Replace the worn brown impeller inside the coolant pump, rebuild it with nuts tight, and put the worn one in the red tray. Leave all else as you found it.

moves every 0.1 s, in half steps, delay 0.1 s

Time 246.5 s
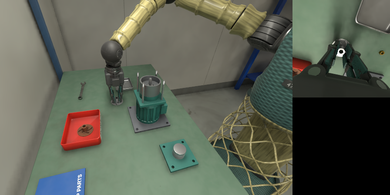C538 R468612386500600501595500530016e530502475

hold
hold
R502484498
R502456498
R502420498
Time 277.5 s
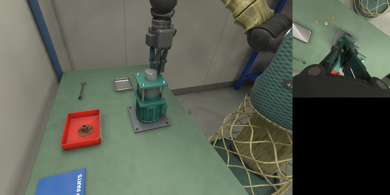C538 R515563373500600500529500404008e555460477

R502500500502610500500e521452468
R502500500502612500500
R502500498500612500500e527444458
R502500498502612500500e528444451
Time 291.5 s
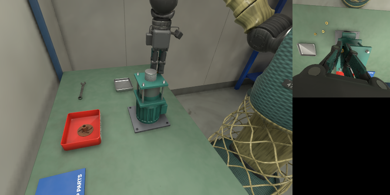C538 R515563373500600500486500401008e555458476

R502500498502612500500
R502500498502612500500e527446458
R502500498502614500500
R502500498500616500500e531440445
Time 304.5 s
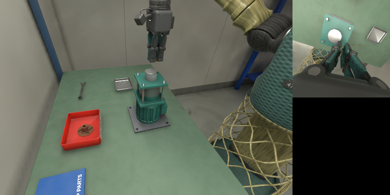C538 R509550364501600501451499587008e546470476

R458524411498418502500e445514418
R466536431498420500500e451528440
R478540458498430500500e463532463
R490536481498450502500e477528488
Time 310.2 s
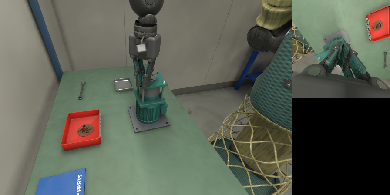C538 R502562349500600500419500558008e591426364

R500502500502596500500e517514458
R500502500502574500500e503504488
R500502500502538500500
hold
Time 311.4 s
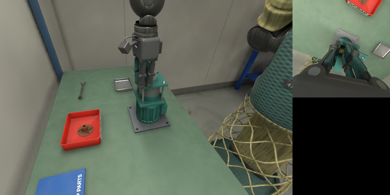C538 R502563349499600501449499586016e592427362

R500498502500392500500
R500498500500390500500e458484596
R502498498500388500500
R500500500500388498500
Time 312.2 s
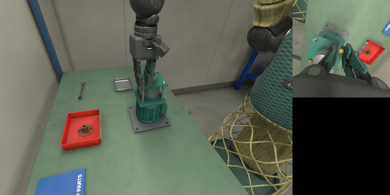C538 R502562349499600500420500441016e574424402

R500502500500390500500
R500500498500388500500
R500498500500388500500e451536584
R502498500500388498500
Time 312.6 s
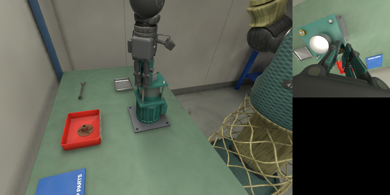C538 R502563349499600501490501401016e564430420

R500502500500388498500
R500502498500390500500e454548572
R502500498500390500500
R502498500500388500500
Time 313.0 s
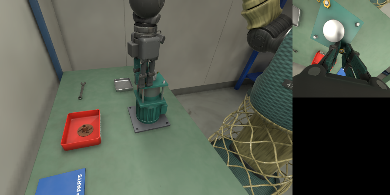C538 R502563349500600501567501426016e554441436

R500500500500388500500e461556560
R500500498498388500500
R500502500498390498500
R502500500500390500500e469552541
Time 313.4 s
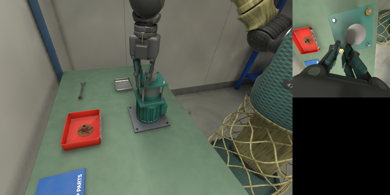C538 R502563349500600500600500500016e546452447

R502500498500388500500
R500500500500388500500
R500500500500390500500e476546528
R502500500500390500500
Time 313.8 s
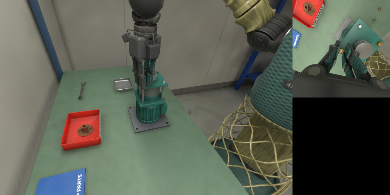C538 R502563349500600501568500574016e540463454

R502500498500392500500e480542522
R500500498500394500500
R500500500500394500500e483538517
R500500500500394500500
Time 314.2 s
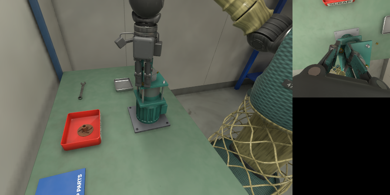C538 R502563348500600501494499600016e536471458

R502500500500420500500
R502500498500464500500
R502500498500492500500
hold
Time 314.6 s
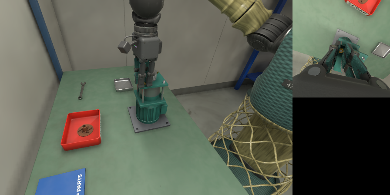C538 R502563348499600501459499591016e535474459

hold
hold
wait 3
R500500500500500500484
hold
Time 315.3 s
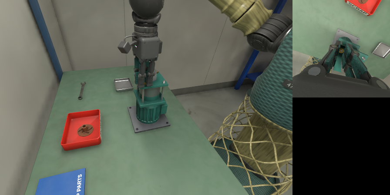C538 R502563348500600501460499591013e535474460

hold
hold
R502500500500510500500
R502500500500548500500e504490496
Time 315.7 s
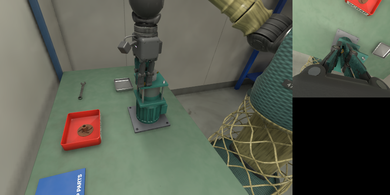C538 R502563348500600500462499593008e535474459

R502500500500586500500
R502500500500604500500e513468487
R502498500500608500500
R502498500500606500500e516464481
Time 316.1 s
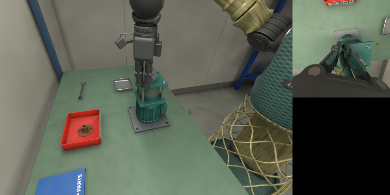C538 R502563348500600500531500595008e538467457

R502498500502608500500
R502498500502610500500e520458474
R502498500500610500500
R502498500500610500500
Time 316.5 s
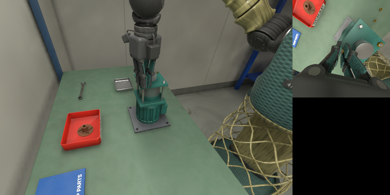C538 R502563349500600500590500543008e542459452

R502500500502612500500e529450461
R502500500502614500500
R502500500500612500500
R502500500502612500500e534446447
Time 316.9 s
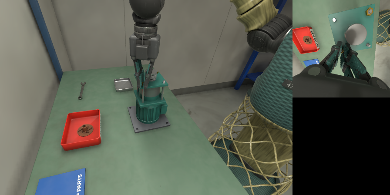C538 R502563349499600500592500461008e549447443

R502500500502612498500
R502500500500612498500
R502500500502612500500e542450430
R502500500502612500500
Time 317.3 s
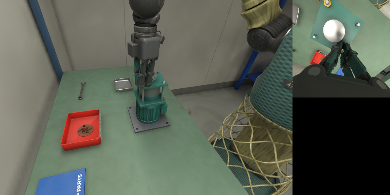C538 R502563349500600500533500406008e557437430

R502500500502612500500e547454420
R502500500502612500500
R502500500502612500500e547464412
R502500500502612500500
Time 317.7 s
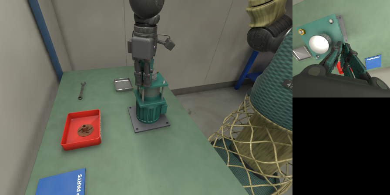C538 R502563349499600500452499413008e567428413

R502500500502612500500e547476410
R502500500502612500500
R502500500502612498500
R502500500502610498500e546492404
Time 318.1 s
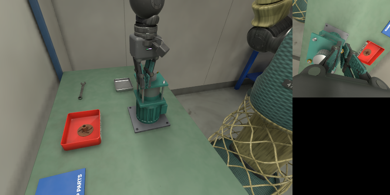C538 R502563349500600500403500477008e577423394

R502500500502612500500e546498404
R502500500502612500500
R502500500502612500500e544510402
R502500500504610500500
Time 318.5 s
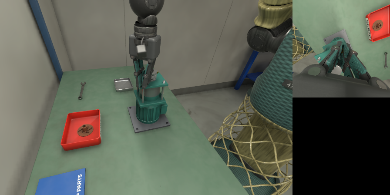C538 R502563349500600499418500558008e587424375

R500500500502608500500e540520404
R500498500502574500500
R500498500502530500500
hold
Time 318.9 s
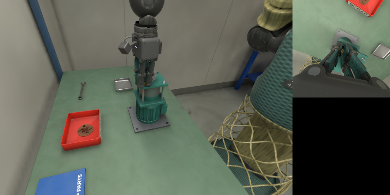C538 R502563349500600500460500592008e592427361

hold
R500498500500498500510
R500498500500498500508
hold
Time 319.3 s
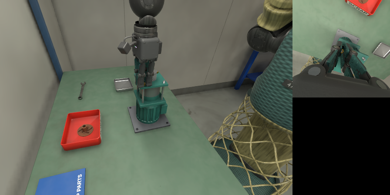C538 R502563349500600500459500591018e592427361

hold
R502500498500482500500
R502500500500440500500
R500500502500404500500e465482581
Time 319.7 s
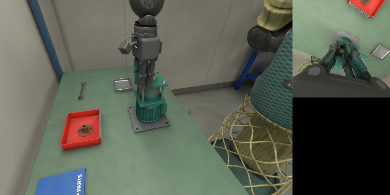C538 R502563348500600501442499581016e591426365

R500500502500392500500
R500500500500390500500e456488596
R502500498500388500500
R500500500498388500500
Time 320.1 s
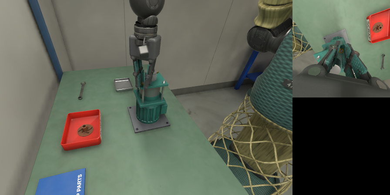C538 R502563349499600501401499512016e582423385

R500500500500388498500e454508594
R500500500500388500500
R500500500500388500500
R502500500500388500500e451522590
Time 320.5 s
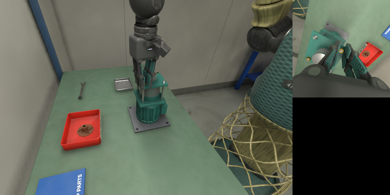C538 R502563349499600501425500434016e572425405

R500500500500390500500
R500500500500390498500
R500500498500388498500e449542585
R502500498498388500500
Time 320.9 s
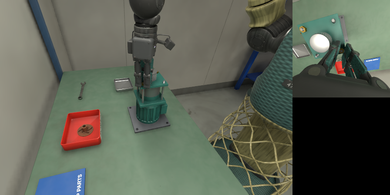C538 R502563349500600501498501400016e561432423

R500500500498388500500e454548578
R500500500500388500500
R500500500500390500500e457554564
R502500498500390500500
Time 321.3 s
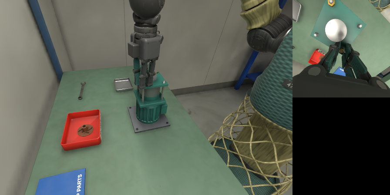C538 R502563348500600500573501432016e552443438

R502500500500388500500e462554553
R502500500500388500500
R500500500500388500500e468554545
R500500500500388500500
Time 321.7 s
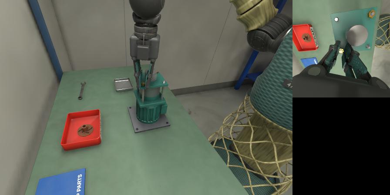C538 R502563349499600501600500508016e545454449

R500500500500388500500e473552534
R502500498500390500500
R502500498500390500500
R502500498500392500500e480542524
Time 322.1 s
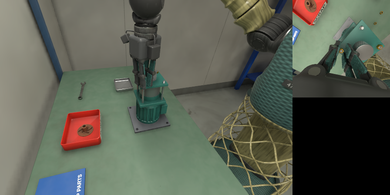C538 R502564348500600501561500579016e540464455

R500500500500394500500
R500500500500394498500e482540520
R500500500500394498500
R502500498500400500500
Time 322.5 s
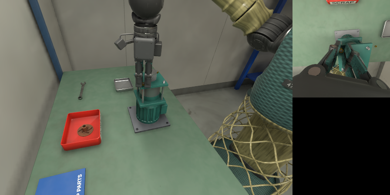C538 R502563348500600501486499599016e536472459

R502500498498436500500e493522511
hold
R500500500500498500500
hold
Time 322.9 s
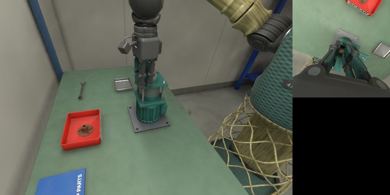C538 R502564348500600500459500591016e535475460

R502498498500500500484
hold
R500500500
hold
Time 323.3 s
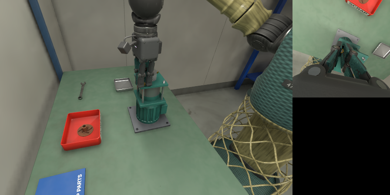C538 R502563348500600500459500591008e535475460

R502500500500508500500
R502500500500544500500
R502500500502584500500e509474487
R502500498502604500500
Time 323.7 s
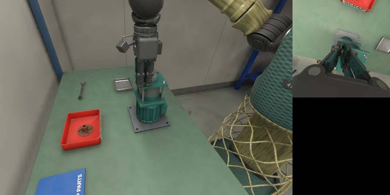C538 R502564348500600500490500600008e536472459

R502498498502606500500e515466483
R502498498500606500500
R502498498500608500500e518460480
R502498500502610500500
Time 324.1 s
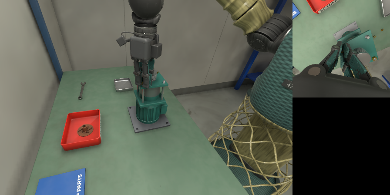C538 R502564348500600500564500577008e539464455

R502498498502610500500e522456472
R502500498502612500500
R502500498500612500500e527452466
R502500498500612500500
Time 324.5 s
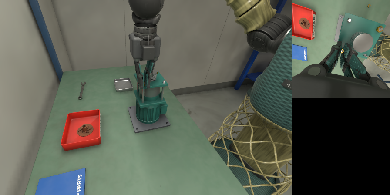C538 R502563349500600500600500504008e545454449

R502500500502612500500e531448457
R502500498502612500500
R502500498502612500500e535448445
R502500498502612500500
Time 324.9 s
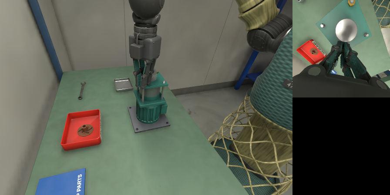C538 R502563349500600500570500429008e552443438

R502500498502612500500e541448434
R502500498502612500500
R502500498502612500500e546452424
R502500498502612500500
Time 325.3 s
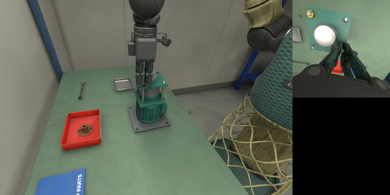C538 R502563349500600500494500400008e561433424

R502500498502612500500e549462416
R502500498502612500500
R502500500502612500500e549472412
R502500500502612502500
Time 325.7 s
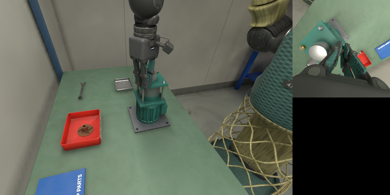C538 R502563349500600500422500438008e571426406

R502500500502612502500e548482406
R502500498502610500500
R502500498502612500500
R502500498502612500500e546502404
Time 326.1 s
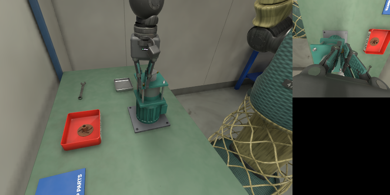C538 R502563349500600500402500517008e581423386

R502500498502610500500
R500500500502612500500
R500500500502610500500e540518404
R500498498502578500500
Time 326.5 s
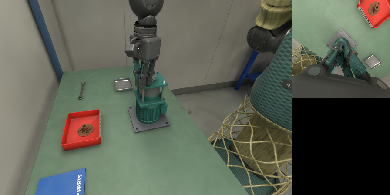C538 R502563349500600500447500585008e590425367

R500498500502532500500
hold
hold
R500498500500500500510
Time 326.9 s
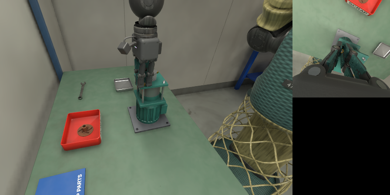C538 R502563349500600500460500591008e591427363

R500498498500500502508
hold
R502500500
R502500502500486498500
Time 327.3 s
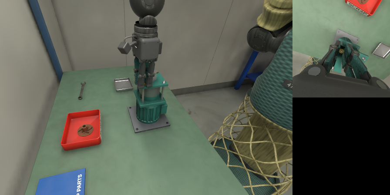C538 R502563349499600501460499591016e592426363

R500500500500444498500
R500500500500406500500e465482579
R500500500500390500500
R500498500500388500500e458490596
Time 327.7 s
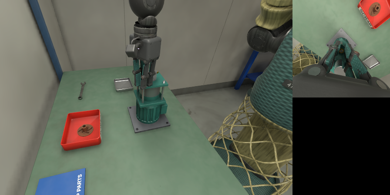C538 R502563349500600501416499554016e586424376

R500498498500388500500
R502500500500388500500
R502500502500388500500e454506594
R500500500500388498500
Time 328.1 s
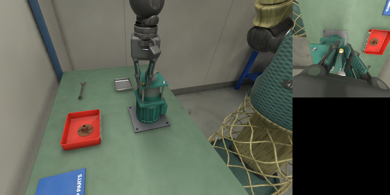C538 R502563349499600501404499472016e576424396

R498500500498390498500
R500500498498388500500e451526590
R502500500500390500500
R502500500500390500500e451536584
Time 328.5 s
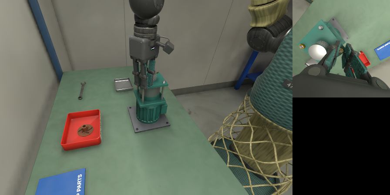C538 R502563349499600501456500410016e566429415

R500500498500388500500
R500500500500388500500e452546578
R502500500500388500500
R502500500500388498500
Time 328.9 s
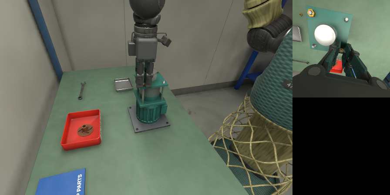C538 R502563349499600501537501407016e556438432

R500500498500390498500e457554564
R500500498500388500500
R500500500498388500500e464554553
R502500500500388500500e464556549
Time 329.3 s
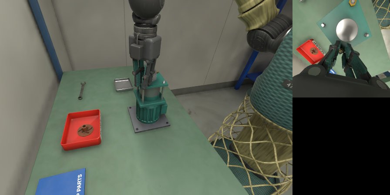C538 R502563348500600501594500465016e548449444

R502500500500388500500
R500500498500388500500
R500500498500388500500e475550532
R502500500500388500500
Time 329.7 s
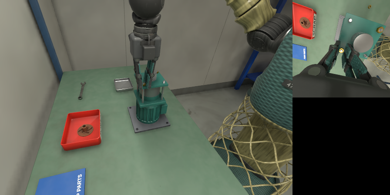C538 R502563348499600501589500547016e541460452

R500500500500390500500
R500500500500394500500e478542522
R502500498500394500500
R502502500500394498500
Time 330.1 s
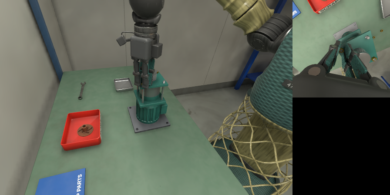C538 R502563348499600501527500596016e537469457

R500500500500394498500e485538515
R500498498500398500500
R500500500500432500500
R502500500500474500500
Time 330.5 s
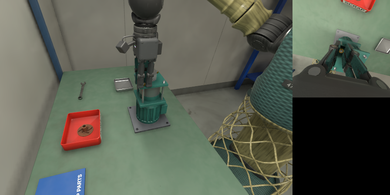C538 R502563348500600501461499592016e535475460

hold
R502500498500500500500
hold
R500500500500500500484
hold
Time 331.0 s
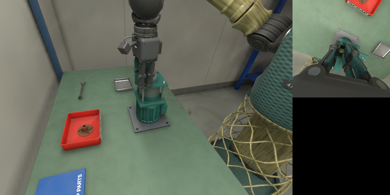C538 R502564348500600501459499591016e535475460

hold
hold
R500498498500506500500
R500498498500540500500e502492498
